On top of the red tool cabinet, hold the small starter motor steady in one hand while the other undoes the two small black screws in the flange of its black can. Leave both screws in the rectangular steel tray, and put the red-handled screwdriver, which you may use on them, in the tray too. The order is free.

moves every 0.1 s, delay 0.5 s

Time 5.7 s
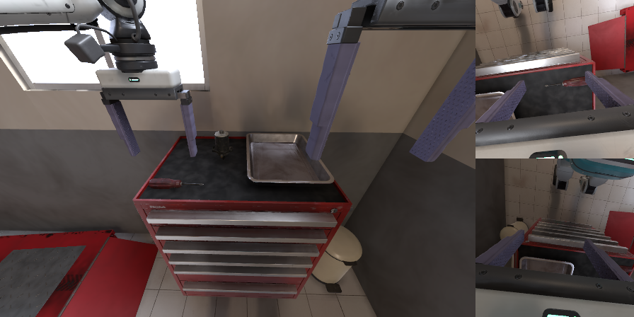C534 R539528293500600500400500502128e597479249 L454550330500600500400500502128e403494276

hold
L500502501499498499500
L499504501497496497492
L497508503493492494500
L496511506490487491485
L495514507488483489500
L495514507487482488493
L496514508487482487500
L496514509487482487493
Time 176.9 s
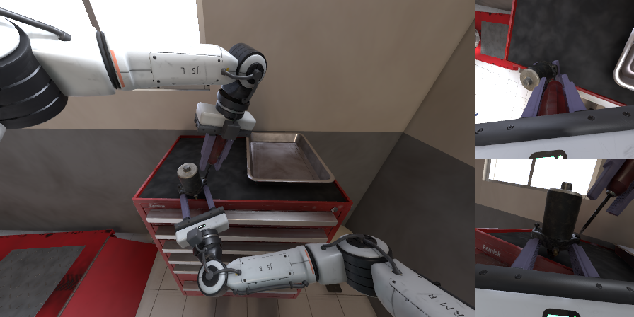C534 R461588347463482591593488535055e559584286 L477568340464593509592533520032e439505293

L500500499480551505500
L500500499480551505500
L500500499480551505500e500500500
L500500499481551506500e502495497
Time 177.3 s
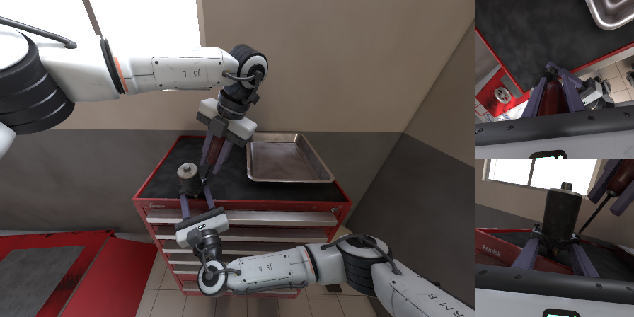C534 R461588347463482591593488535055e559584286 L478568340464593509573534441032e439506293

L500499499481551506500
L500499499480551505500
L499500500480551505500e498501501
L499500500480551506500e501494497
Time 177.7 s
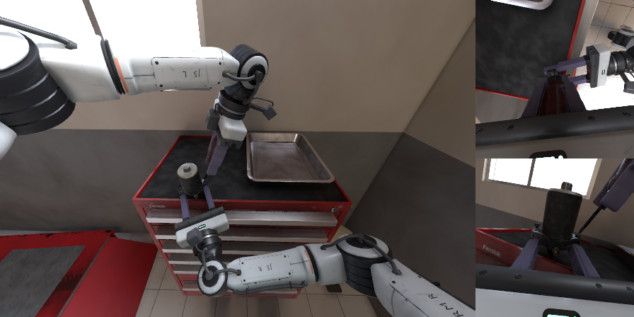C534 R461588347463482591593488535055e559584286 L478568340464593509506512401032e438506293

L499499499480551506500
L500499500480551505500
L499500500480551505500
L498500500482547505500
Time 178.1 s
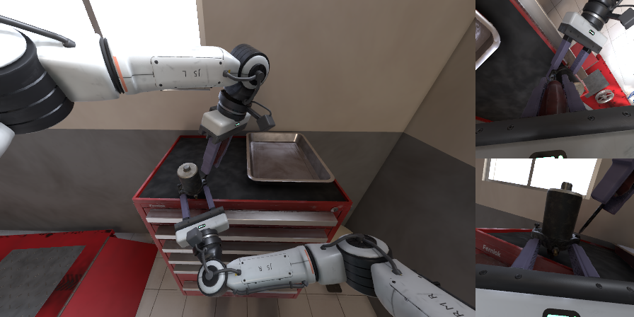C534 R461588347463482591593488535055e559584286 L478568339464593510435483426032e438506293

L499500500489529503500
L500500501496510501500
hold
hold
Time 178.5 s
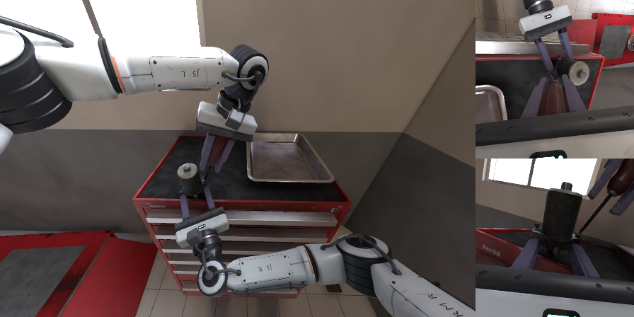C534 R461588347463482591593488535055e559584286 L477568339464593510407464500032e437506294

L500500500500500500500
hold
L499502501
L499503501
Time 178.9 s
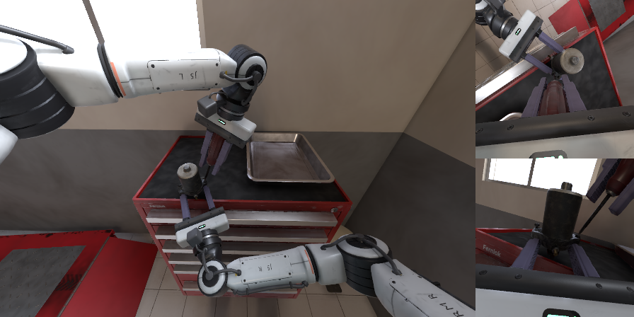C534 R461588347463482591593488535055e559584286 L477568339464593510415463538032e437507294

R500498500501500499500 L500506501499500500500
R501495501502501499500 L500507500500499499500e499500500
L500507500503492498500
L500507500507481497500
L500507501512466495500
L500507501517455494500
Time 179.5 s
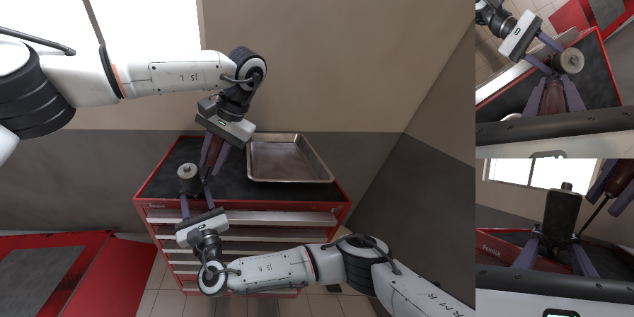C534 R461588347463482591593488535055e559584286 L477569340464593510415463538032e437508294

L500507501519450494500
L500507501519448494500e501496498
L500507501519447494500e502495497
L500507501519448494500
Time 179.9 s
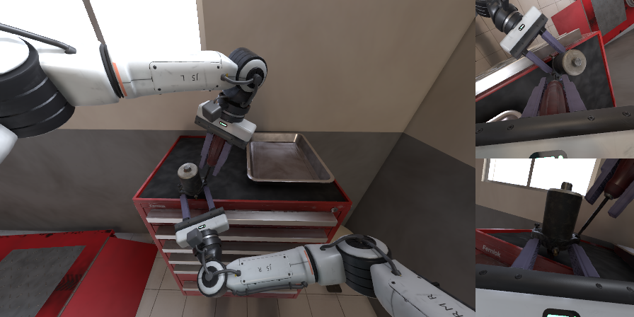C534 R461588347464482591593489535055e559584286 L477569340464593510409463516032e438507294

L500507501520448494500
L499507501520448494500
L499507501519448494500
L499507501519448493500
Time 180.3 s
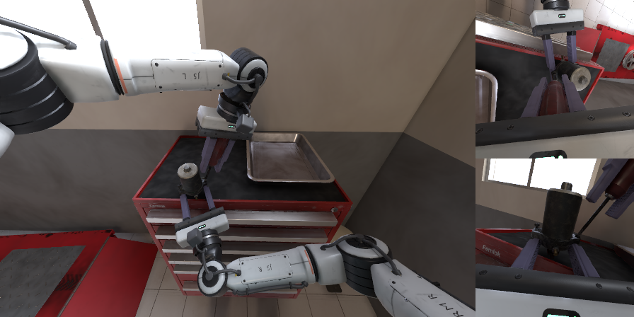C534 R461588347463482591593488535055e559584286 L478569340464593509424476440032e439504292

L499507501520448494500e501494497
L498507501519448494500e502493496
L498507501519448494500
L498507500519448494500
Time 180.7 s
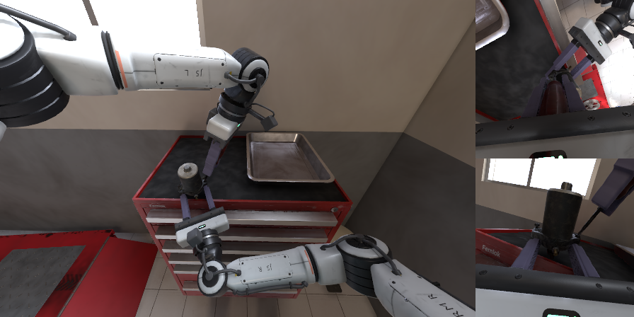C534 R461588347464482591593488535055e559584286 L478569340464593509489506401032e440502291

L498507500520448494500
L498507500520447494500
L498507499519447494500
L498507499519448494500e504493495
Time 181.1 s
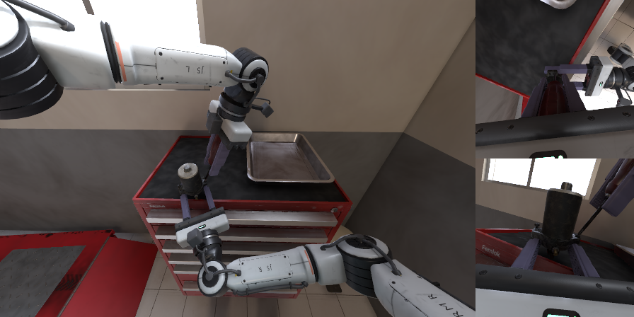C534 R461588347464482591593488535055e559584286 L478569341464593509562531428032e442499289

L498507499519448494500
L498507499519448494500e499499499
L498507499519448494500e497501501
L499507498519448494500e496502502
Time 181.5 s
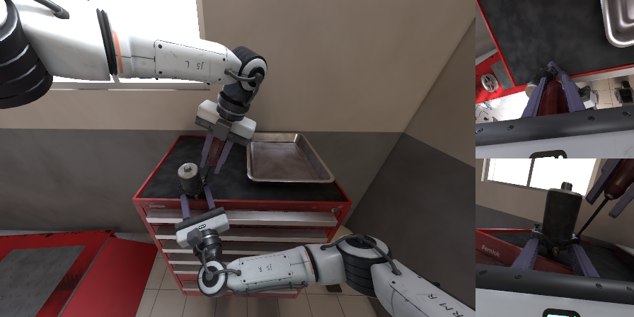C534 R461588347464482591593488535055e559584286 L477569341464593510593535504032e444496287

L499507498519448494500e498500500
L499507498518451494500
R499498499 L500503498511469496500
R499501499500499499500 L500499498503491499500
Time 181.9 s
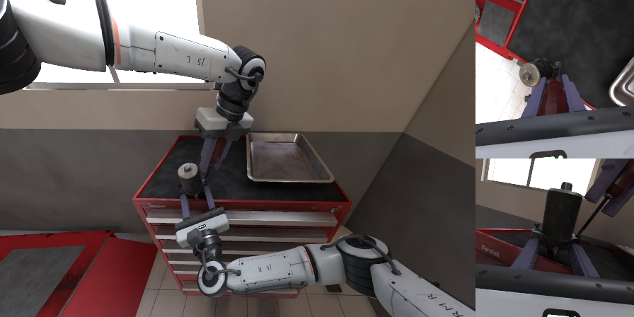C534 R461588347464482591593489535055e559584286 L477569341464593510562516577032e445494286

R499503499 L500498499497507501500
L501497499493518502500
L500498500487532503500
R500502500499500500500 L500499501483543504500
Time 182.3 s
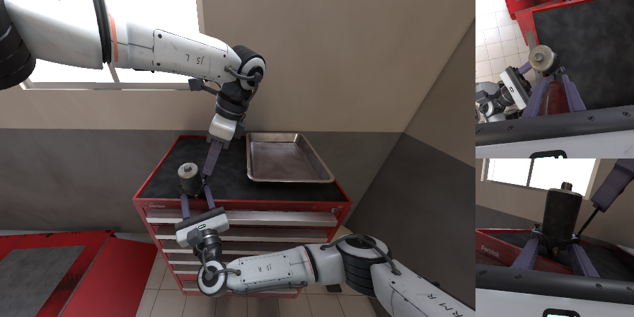C534 R461588347464481591593488534055e559584286 L477569340464593510496488599032e446492284

L500500501482547504500
L501499501482548505500
L500500500481549505500
L501500501481549505500
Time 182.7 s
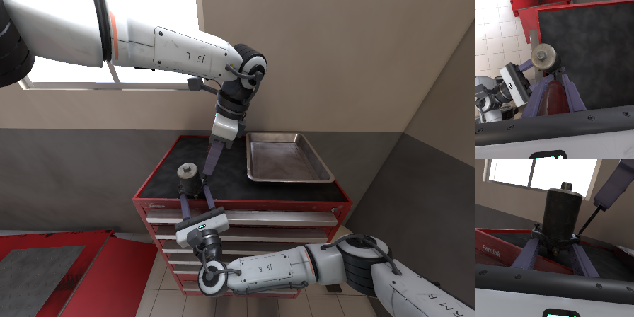C534 R461588347463481591593488535055e559584286 L477568340464593509512495599032e445494285

L501500501482549505500e499502501
L501500500482549505500
L501500499481549505500
L500500500481548505500
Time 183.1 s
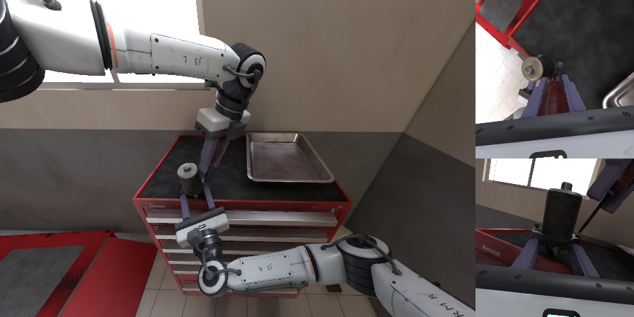C534 R461588347463482591593488535055e559584286 L477568340464593509573522564032e442497288

L500500500481548505500
L501500499481549505500e499504503
L501500499481549505500
L501500499481549505500
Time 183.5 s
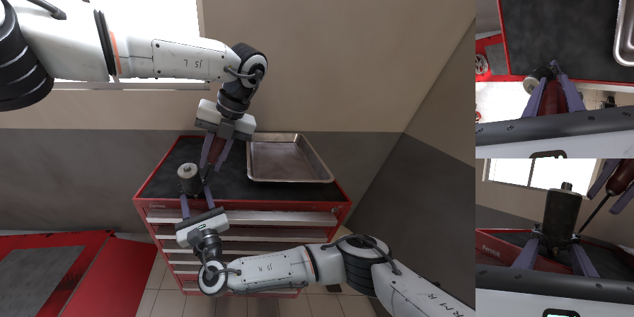C534 R461588347463482591593488535055e559584286 L477568341464593510592537490032e441499290

L500501499481548505500
L499500499481548505500
L500499500481549505500
L500500499481549505500
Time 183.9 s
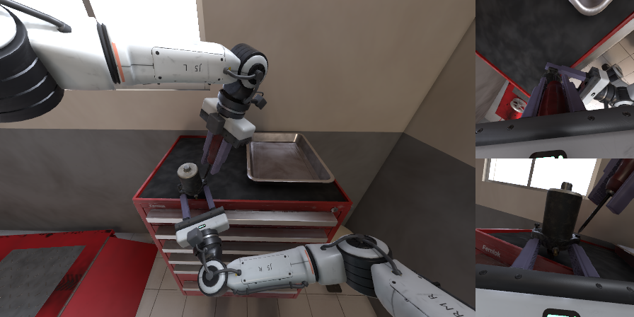C534 R461588347463482591593488535055e559584286 L477568340464593509555529422032e440502291

L499500499481548505500e499502501
L499500499481548505500
L500499499481549505500e501497498
L499500500481549505500
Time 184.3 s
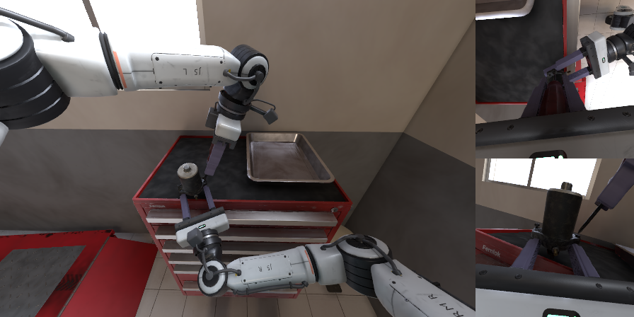C534 R461588347463482591593488535055e559584286 L477568340464593509485504401032e439504293

L499499500481549505500e499500500
L499500500482545505500
L500500500489528503500
L500500500496510501500
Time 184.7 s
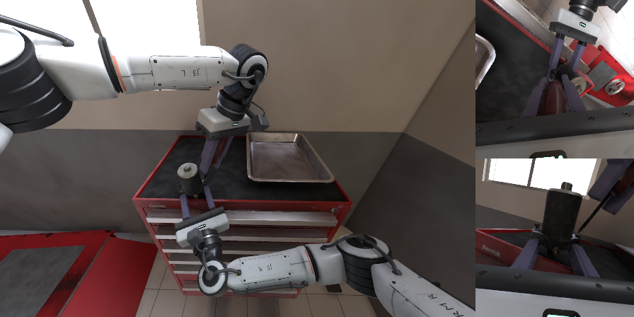C534 R461588347463482591593488535055e559584286 L477568339464593509423476440032e438505293

hold
hold
L499500501496511501500
L499501501492521502500
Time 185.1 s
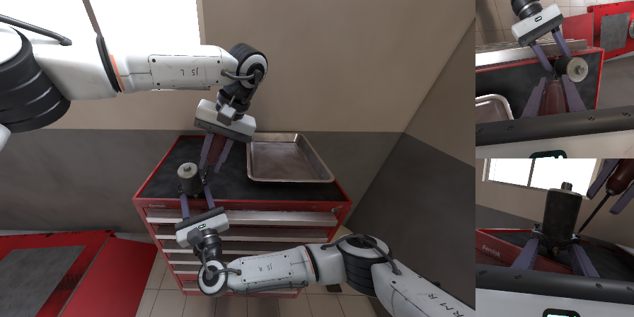C534 R461588347463482591593488535055e559584286 L477568339464593509407463509032e438506293

L499502501494515502500
R500501500 L500504501498505501500
R500498500501500499500 L500506501500501499500
R500495500502501498500 L500509501500499498500
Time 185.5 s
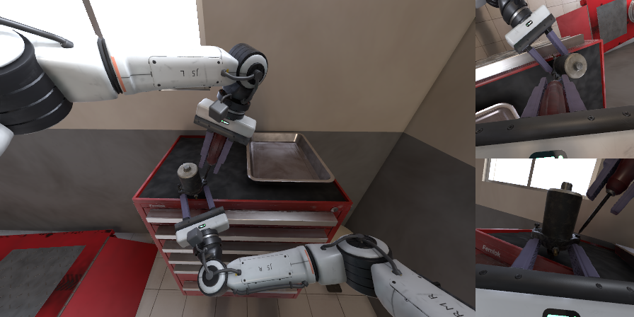C534 R461588347463482591593488535055e559584286 L477568339464593509408463515032e438506293

L499508501503491498500
R501494501 L500508501507481497500
L500508501513466496500
L500508501517454494500e500496499
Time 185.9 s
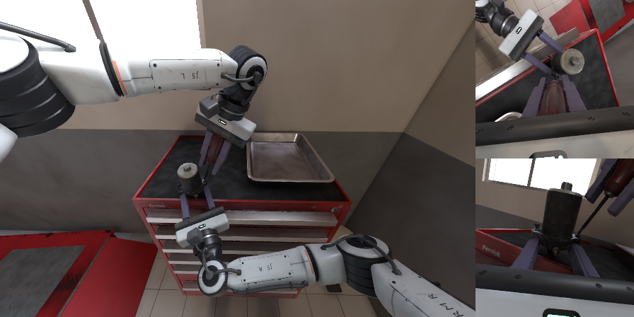C534 R461588347463482591593489535055e559584286 L477569340463593509414463534032e437507294

L500508501519449494500
L500508501520448494500
L500508502520448494500
L499508502520448494500
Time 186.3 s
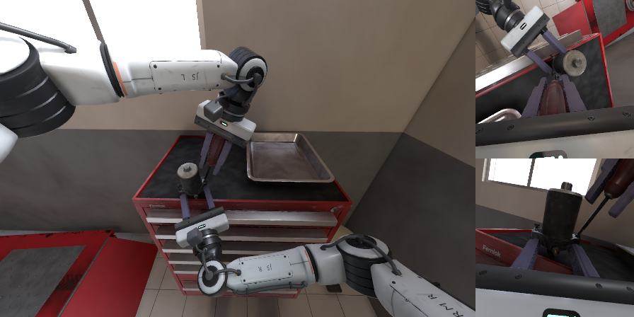C534 R461588347463482591593489535055e559584286 L477569340464593509408463513032e438506294

L499508502520448493500
L499508502520448493500e500495497
L499508502520447494500e502494496
L499507502520447494500e502496497
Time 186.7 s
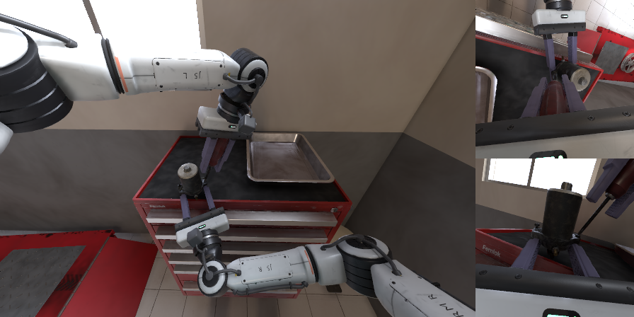C534 R461588347463482591593488535055e559584286 L478569340464593509426477437032e439504293

L498507502520448494500e500496497
L498507502520448494500e500496497
R500494500 L498507501520448494500e500495497
L497507501520448494500e501494496
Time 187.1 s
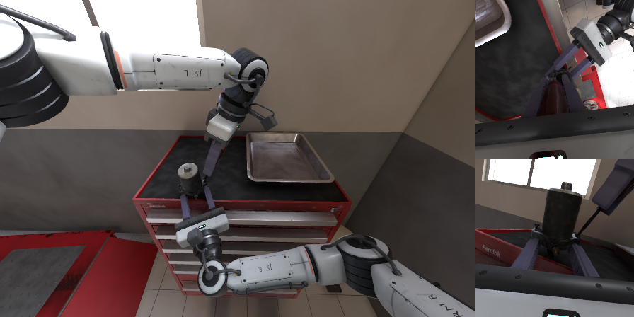C534 R461588347463482591593489535055e559584286 L478569340464593509493507401032e441501291

L497507501520447494500
L497507500520447494500
L497508500520448494500
L497508500520448494500
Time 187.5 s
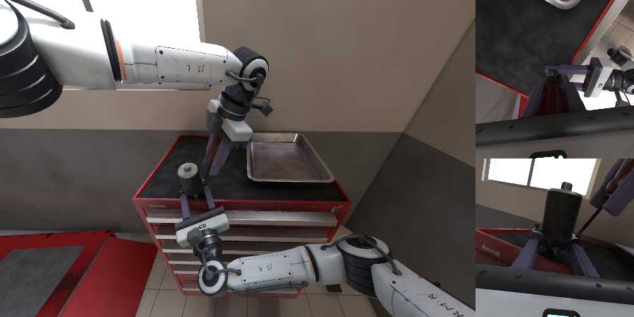C534 R461588347463482591593488535055e559584286 L478569341464593509565532431032e443499289

L498508500519447494500
L498508500519447494500e500500500
L498508499520448494500e495503503
L498508499520448494500e495501502
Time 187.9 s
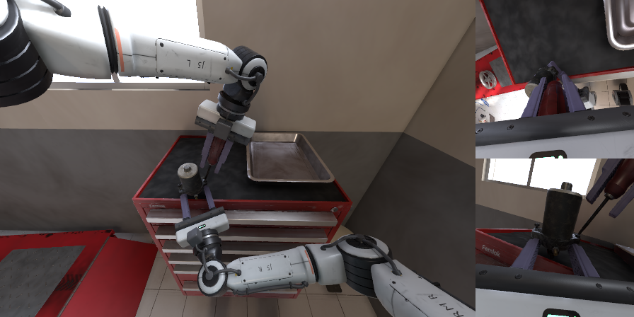C534 R461588347463482591593488535055e559584286 L477569341464593510593535508032e444495287

L498508499520448494500
R500495500 L498507499518451494500
R499498500501500499500 L499503499511469496500
R499501500500500499500 L499500500504490499500
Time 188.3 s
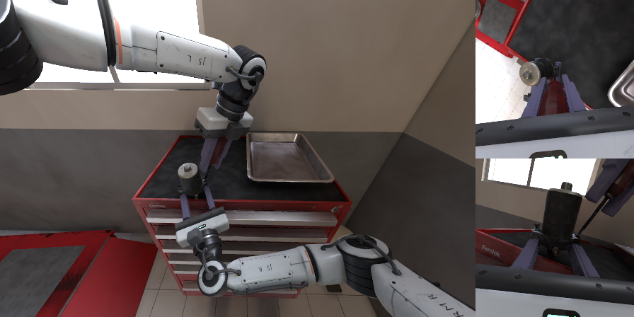C534 R461588347464482591593489535055e559584286 L477568341464593509559515579032e445494286

L500498500498506501500
L500496500493518502500
L500497500487532503500
L500499500483543504500
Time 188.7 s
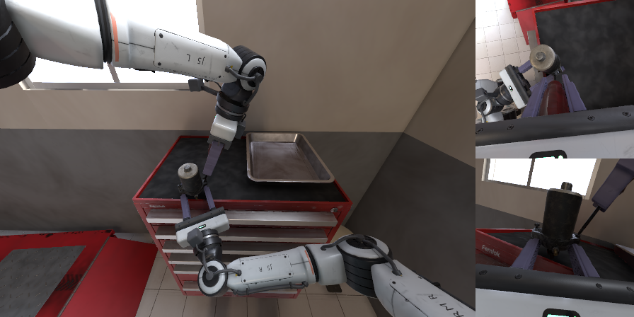C534 R461588347463482591593488535055e559584286 L477569340464593509492487599032e446492284

L500500501482547505500
L501500501482548505500
L501500501481549505500
L501499501481549505500
